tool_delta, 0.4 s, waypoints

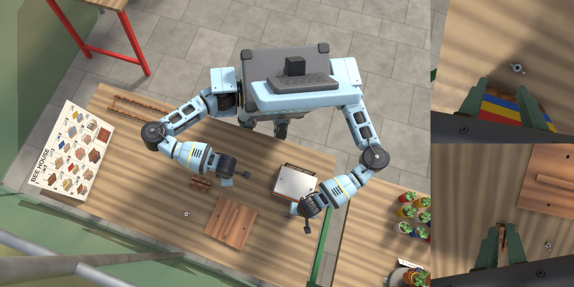R 7 1325 304, 0 100 0, 2 0 -100, 13. L 334 1437 163, -1 100 0, -98 -1 20, 45. Base. Camera 1540, -3 94 33, 100 3 0

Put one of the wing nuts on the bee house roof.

R456505495501500494500 L501531556500500476500 B500500500
